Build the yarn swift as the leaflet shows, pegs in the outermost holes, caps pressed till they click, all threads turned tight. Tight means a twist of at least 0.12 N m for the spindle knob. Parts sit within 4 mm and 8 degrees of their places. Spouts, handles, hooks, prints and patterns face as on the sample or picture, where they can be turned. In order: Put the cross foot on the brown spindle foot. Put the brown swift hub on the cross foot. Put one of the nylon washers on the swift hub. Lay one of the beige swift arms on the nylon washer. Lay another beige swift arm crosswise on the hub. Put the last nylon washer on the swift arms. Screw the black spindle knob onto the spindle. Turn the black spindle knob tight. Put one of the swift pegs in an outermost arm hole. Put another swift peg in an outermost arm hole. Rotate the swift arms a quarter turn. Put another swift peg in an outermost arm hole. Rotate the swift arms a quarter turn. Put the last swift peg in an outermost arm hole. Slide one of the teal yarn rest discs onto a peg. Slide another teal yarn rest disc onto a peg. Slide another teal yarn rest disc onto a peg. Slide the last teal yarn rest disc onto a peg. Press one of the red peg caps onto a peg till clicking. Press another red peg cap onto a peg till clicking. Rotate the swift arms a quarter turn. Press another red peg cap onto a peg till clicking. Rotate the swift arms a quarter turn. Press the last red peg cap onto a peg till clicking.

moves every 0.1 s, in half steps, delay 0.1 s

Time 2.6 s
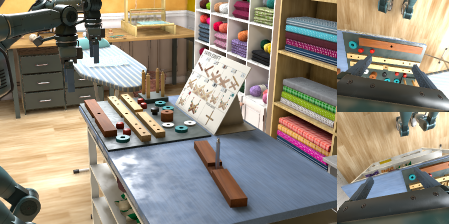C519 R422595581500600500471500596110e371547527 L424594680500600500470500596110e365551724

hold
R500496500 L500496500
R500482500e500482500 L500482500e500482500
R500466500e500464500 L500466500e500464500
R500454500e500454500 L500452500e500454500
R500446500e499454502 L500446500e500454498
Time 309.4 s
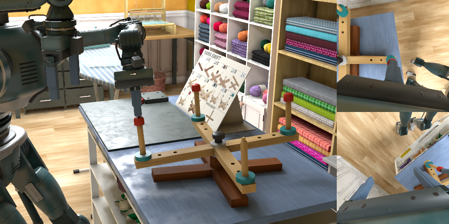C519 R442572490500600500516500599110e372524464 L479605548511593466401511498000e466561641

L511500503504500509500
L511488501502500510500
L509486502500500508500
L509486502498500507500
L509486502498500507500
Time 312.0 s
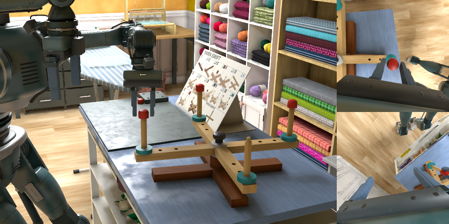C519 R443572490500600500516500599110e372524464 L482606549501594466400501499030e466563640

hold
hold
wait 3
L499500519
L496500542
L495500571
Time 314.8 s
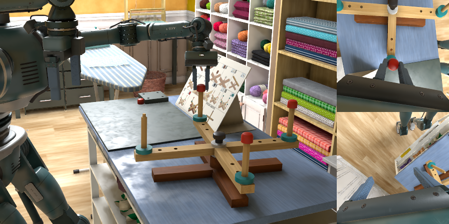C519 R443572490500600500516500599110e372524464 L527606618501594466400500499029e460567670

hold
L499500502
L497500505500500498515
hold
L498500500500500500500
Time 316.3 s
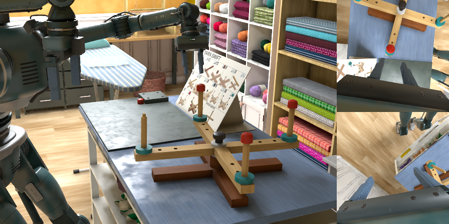C519 R443572490500600500516500599110e372523464 L518595632512593466405501469044e449563687

L454532582498460500500
L453532582498462500500
L453534584498462500500
L452536586498462499500
L452536586498462499500
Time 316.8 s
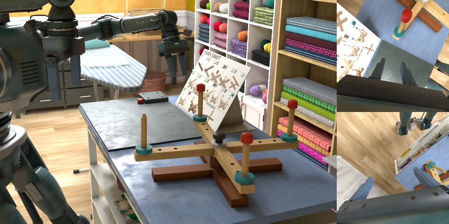C519 R443572490500600500516500599110e372523464 L506604654525592471423501437041e428568706

L452534588498462499500
L453534590498462499500
L453536590498462499500
L451536591498462499500
L451536591498462499500e410504518
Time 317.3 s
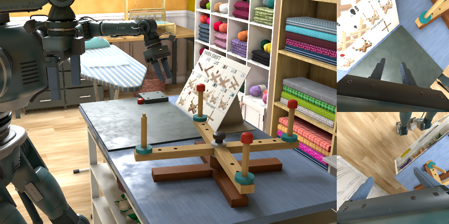C519 R443572490500600500516500599110e372523464 L493614678536591479450500413041e403570716

L451536593499460496500e414504511
L453536592499460496500e419502506
L455534592499462496500e424500502
L454536590499462496500e431498497
L455538592501462496500e439498495
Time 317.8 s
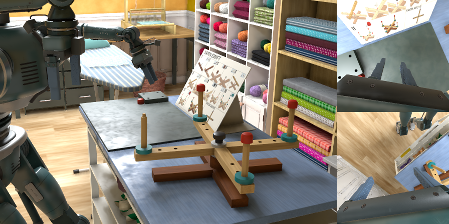C519 R443572490500600500516500599110e372524464 L480623703545589493484500401041e381570716

L457538591501462496500e447498493
L458540589501462496500e455498493
L458544587501460496500e463498493
L462550580501462496500e474498494
L468554568501464498500e485502498
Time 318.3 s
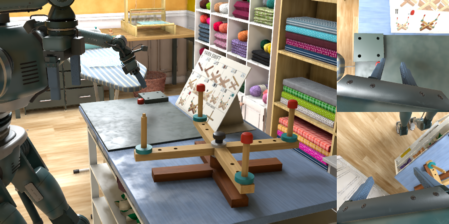C519 R443572490500600500516500599110e372524464 L469635726548587510520500402041e370569714

L478552545501472498500e500502500
L491542521501482498500
L498526507
L500508502500498500500
hold
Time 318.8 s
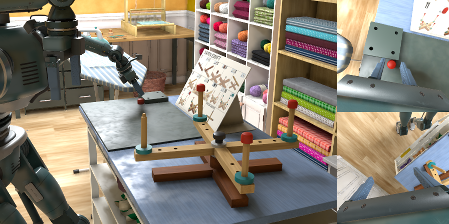C519 R443572490500600500516500599110e372524464 L466644732547587517534500406041e370570715

hold
L500512498
L498524499
L498534500
L498540500
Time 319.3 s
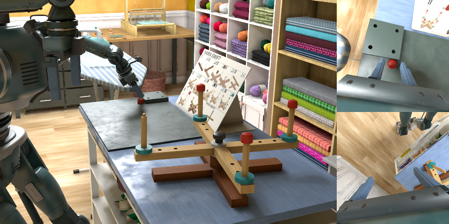C519 R443572490500600500516500599110e372524464 L465647732547587517534500406041e371570715

L500538498
L500528498
L500514500
hold
hold
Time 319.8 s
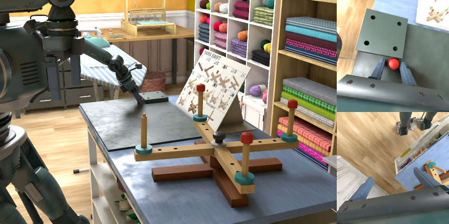C519 R443572490500600500516500599110e372524464 L465655732547587517534500406041e375570715

L500500500500500500460
hold
hold
hold
L500498500
L500482500
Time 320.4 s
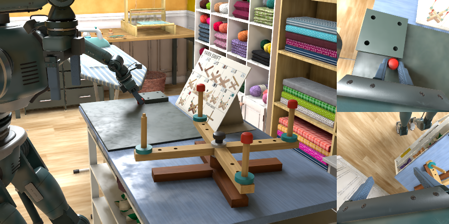C519 R443572490500600500516500599110e372524464 L465655732547587517534500406029e374570715

L501462498
L502440491500504500500e474500494
Re498498500 L505428480500512502500e474500494
L513430451499520502500e486496495
L519440421499528504500e496496499
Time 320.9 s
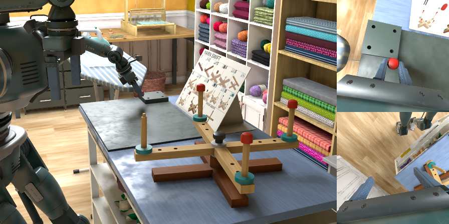C519 R443572490500600500516500599110e372523464 L466643730547587515530500405029e370570714

L523454403499530504500
L526464397499530504500
L527472392499530504500
L525478393499530504500
L521478394499528504500e543508508
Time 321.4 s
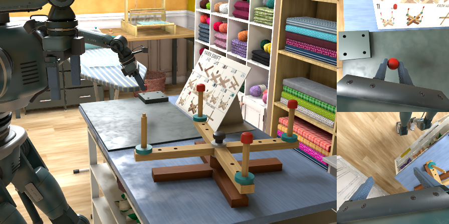C519 R443572490500600500516500599110e372523464 L472630703546589502502501400029e376568716

L520478392499526502500e549510506
L518476392499526502500e555506505
L516476391499526502500e563504503
L514476393500524502500
L513476394500524502500
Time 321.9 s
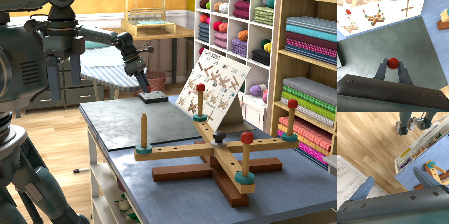C519 R443572490500600500516500599110e372523464 L477624673543590490477500403029e392570717

L513476394500522502500
L510476392498522500500
L510476392498522500500
L508474391500522500500
L506474393500520500500
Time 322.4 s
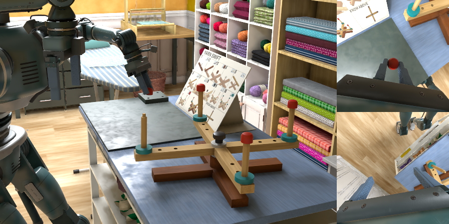C519 R443572490500600500516500599110e372523464 L481617645539590482458500409029e415570712

Re498500500 L506474393500520498500e591490459
L504474394500520498500
L502472394498520499500
L500474393498520500500
L500472393498520499500
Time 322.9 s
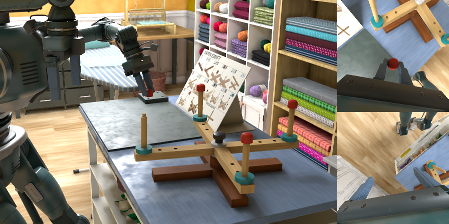C519 R443572490500600500516500599110e372523464 L482611619536590475443500418029e435568702

L498472393498520499500
L496472394497518497500e564478420
L494472392497518497500
L490470393497518497500
L488472394495518497500
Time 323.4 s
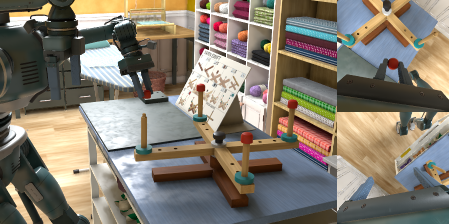C519 R443572490500600500516500599110e372523464 L481603587532589467428500430029e456563677

L488474394495520497500
L488484396495520497500
L488494402495522497500e523492420
L491508430497518497500
L495518462498514499500
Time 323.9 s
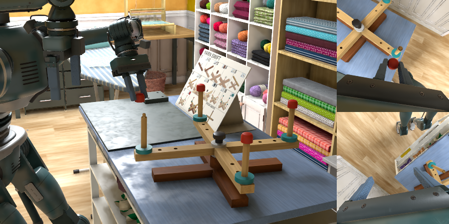C519 R443572490500600500516500599110e372523464 L478598560527587459417500445029e464561656

L498518484
hold
hold
hold
L510500489
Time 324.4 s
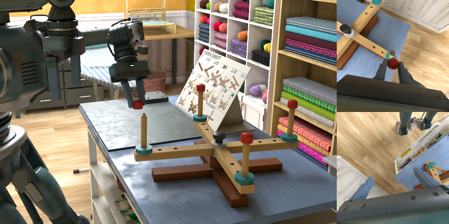C519 R443572490500600500516500599110e372523464 L477601556526587457414500449029e464563654

L520502474
L523504467501500498500
L521504470
L515508484
L505516495
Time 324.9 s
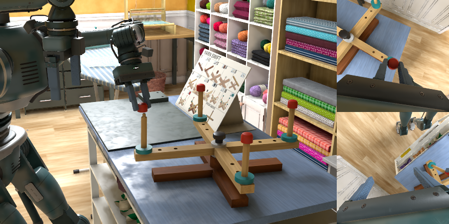C519 R443572490500600500516500599110e372523464 L482602551527587458414501448029e465563648

L498518500
L496516499
L493516498500500498500
L491516498501500496500
L491518498502500493500
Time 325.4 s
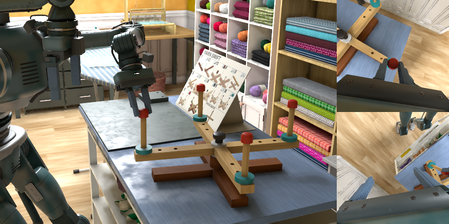C519 R443572490500600500516500599110e372523464 L482606550528586458414502448029e466565647

L491518498502500493500
L494514500501500496500
L498508500
hold
hold
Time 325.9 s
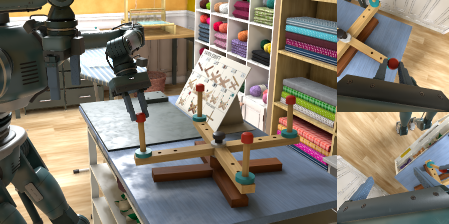C519 R443572490500600500516500599110e372523464 L480608549531585458414506449029e466566647

L500506500500500502510
L500506500500500502509
hold
hold
L500492500
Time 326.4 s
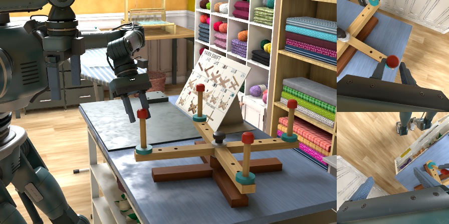C519 R443572490500600500516500599110e372523464 L480609549531586458414506449038e466566647

L500478500
L502462500
L504450499
L508454498501500504500
L512468497498500509500
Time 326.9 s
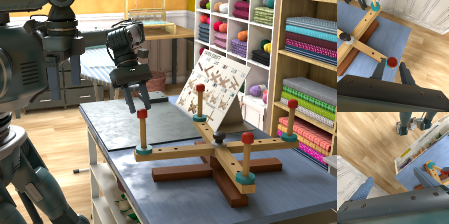C519 R443572490500600500516500599110e372523464 L481601549530586458414505449038e466563647

L512484499498500509500
hold
hold
L500500498
L500500498500500500462
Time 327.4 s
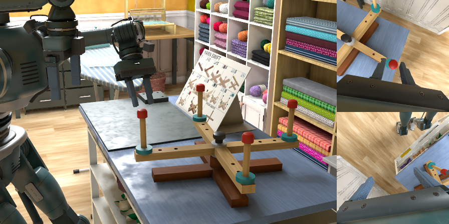C519 R443572490500600500516500599110e372523464 L482598549526587458414501449038e466561646

hold
hold
hold
hold
hold
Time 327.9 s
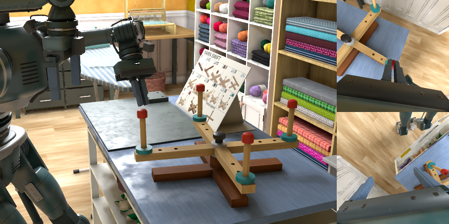C519 R443572490500600500516500599110e372523464 L482598549526587458414501449000e466561646

hold
hold
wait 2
L500510500500500498500
L498520500
L494524500501500496500
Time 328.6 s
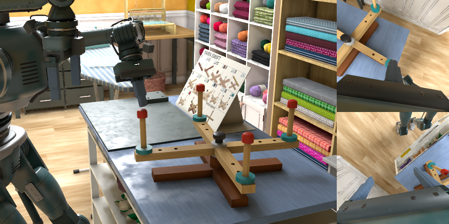C519 R443572490500600500516500599110e372523464 L482599549527586457414502449000e466562646

L491524498502500493500
L491526498502500491500
L494528500502500493500
L494534501503500495500
L498542499503500497500
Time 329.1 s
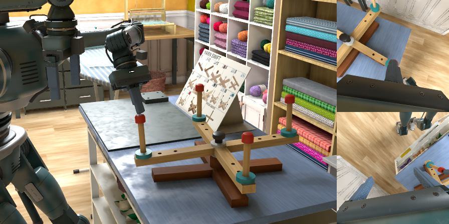C519 R442572490500600500516500599110e372523464 L480604548534584458415508449000e466563646

L498552500504500499500e501516498
L499556502506500499500e501514498
L503556503
hold
hold
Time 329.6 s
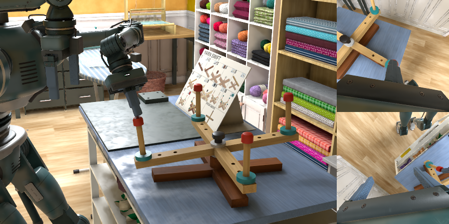C519 R442572490500600500516500599110e372523464 L479605548537582456415511449000e466563646

hold
hold
hold
hold
L510536506508498508500
L510518506507498513500
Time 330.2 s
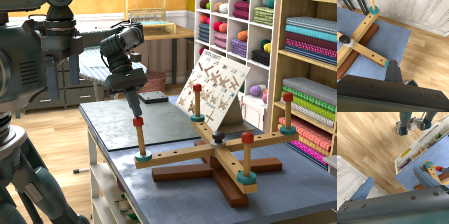C519 R442572490500600500516500599110e372523464 L479605548536582456415511449000e466563646

L514502505505500513500
L511490503505500511500
L511488501502500508500
L508486500500500508500
L509486502500500506500
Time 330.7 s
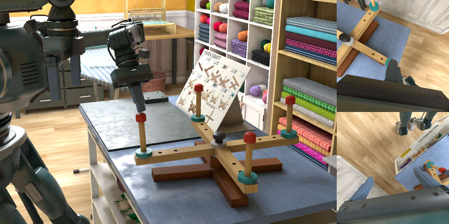C519 R443572490500600500516500599110e372523464 L482601549529586458414504449000e466562646

L509484502499500504500
L504476501
L500460502
L489440515
L477428531500500502540
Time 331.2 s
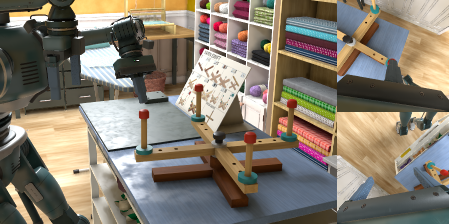C519 R443572490500600500516500599110e372523464 L482592550527586458414502449000e465558647

L461438551500500502540
L453458566500500500540
L457476560500500500540
L469486541500500500532
L484494520
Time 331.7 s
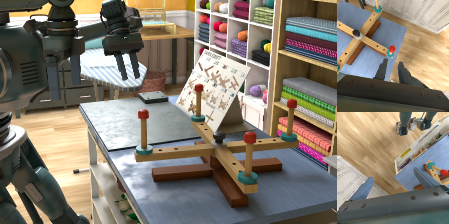C519 R443572490500600500516500599110e372523464 L472581563527586457414501449034e462553658

hold
hold
hold
hold
L505484503502502501500
L512472507505502505500
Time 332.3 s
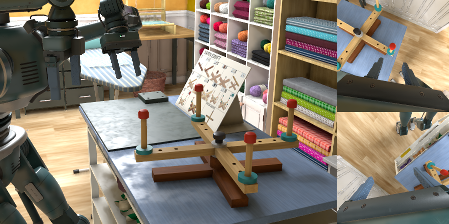C519 R443572490500600500516500599110e372523464 L471581564527586457414501449052e461553660

L538492521510506508500
L565526535515510509503
L579552544517512510500
L582564546517510510500
L582566546518510508500
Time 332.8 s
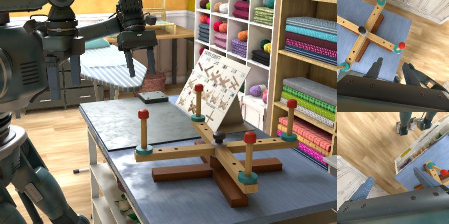C519 R443572490500600500516500599110e372523464 L483583571518592465411500455055e462555661

L582564546518510506500
L583562545518512506500
L586562547516512506500
L584560549516512506500
L583560551517512504500
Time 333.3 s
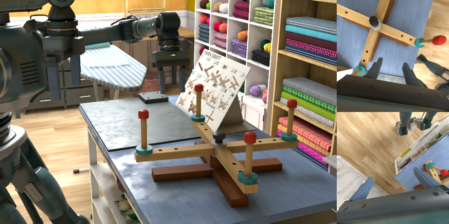C519 R443572490500600500516500599110e372523464 L507602585506598481406499465055e464564656

L581560552519510503500
L579562552519510503500
L569568547517510502500
L557574539515510500500
L535566524510508500500
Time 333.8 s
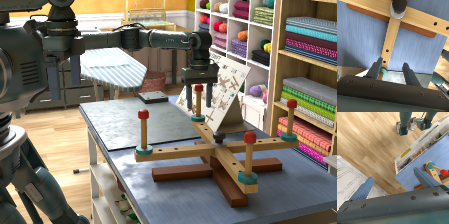C519 R443572490500600500516500599110e372523464 L527619599500600496403499474055e466569643

L515550509506504499500
L504528501
hold
L500500500500500500500
hold
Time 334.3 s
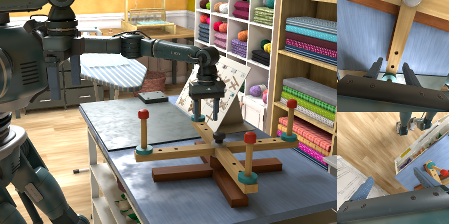C519 R443572490500600500516500599110e372523464 L530628601500600500403500477055e466572640

L500502498
L497510495
L495520495
L495528497
L498532499
L500530498
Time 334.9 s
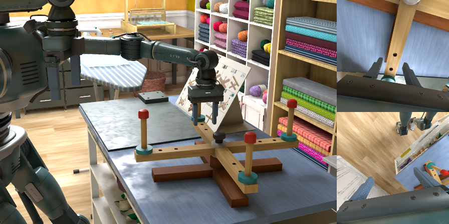C519 R443572490500600500516500599110e372523464 L529633600500600500403500477055e466575640

L500524498
L500514500
hold
hold
L500500498500502500481
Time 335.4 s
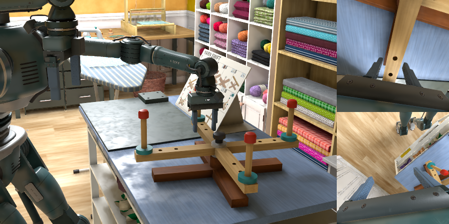C519 R443572490500600500516500599110e372523464 L529637600500600500403500477055e466577640

hold
L500500500500500500500
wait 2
L500500500500500500497
hold
L502500501500502500496
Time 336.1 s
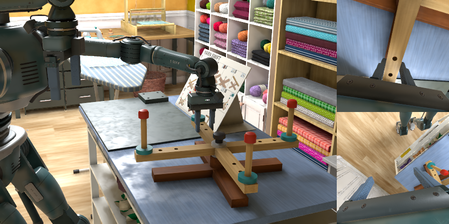C519 R443572490500600500516500599110e372523464 L529637600500600500403500478037e466577640

L504500501500502500509
L504500501500504500500
L504500501
L504500501500504500500
L504500501
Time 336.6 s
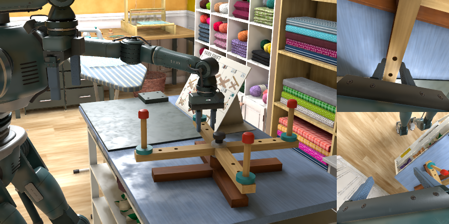C519 R443572490500600500516500599110e372523464 L531637600500600500402500480037e466577638

L504500501500504500500
L504500501
hold
L498500500500498500500
L496500499500496500500
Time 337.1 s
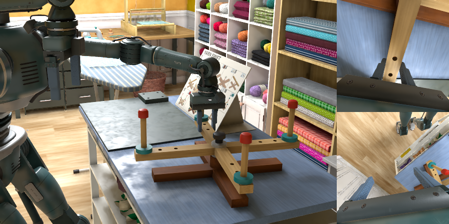C519 R443572490500600500516500599110e372523464 L531637600500600500402500482037e466577637

L494500500500496500518
hold
hold
hold
hold
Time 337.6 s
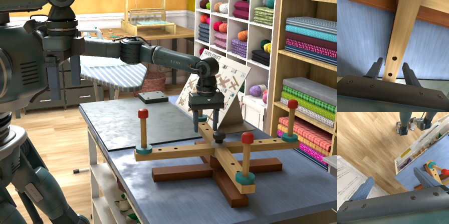C519 R443572490500600500516500599110e372523464 L530637600500600500402500480055e466577639

hold
L500484500
L500466500
L500446500
L500436500
L496424501
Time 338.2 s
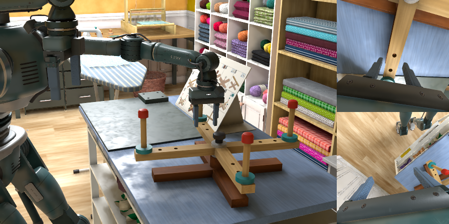C519 R443572490500600500516500599110e372523464 L530629600500600500402500480055e466572640

L490414500
L468414506
L450420513
L449426517
L458430515
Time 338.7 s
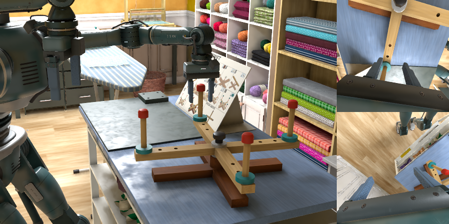C519 R443572490500600500516500599110e372523464 L524609601501600500402501480055e466563648

L475444508
L490458502
L498478500
hold
hold
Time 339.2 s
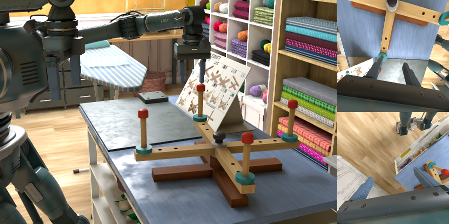C519 R443572490500600500516500599110e372523464 L518596604500600500402500480055e464557653

L492486502
L481468505e493478514
L468448510
L462440512e484462527
L466446511e486462520
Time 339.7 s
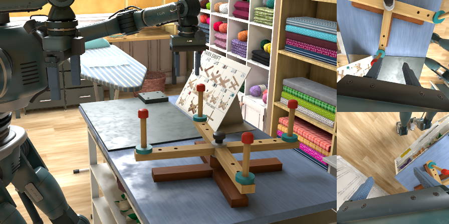C519 R443572490500600500516500599110e372523464 L513588605501600500402501480055e463554656

L473460507e489470513
L486480503
hold
hold
L500500500
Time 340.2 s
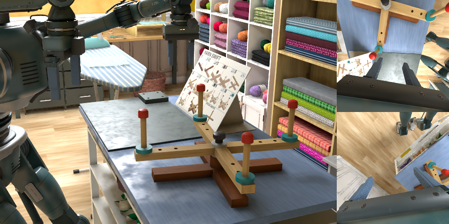C519 R443572490500600500516500599110e372523464 L509581606500600500402500480055e460548659

hold
hold
hold
hold
hold
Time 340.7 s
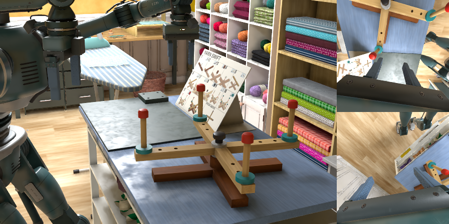C519 R443572490500600500516500599110e372523464 L509581606500600500402500480055e460548659

hold
hold
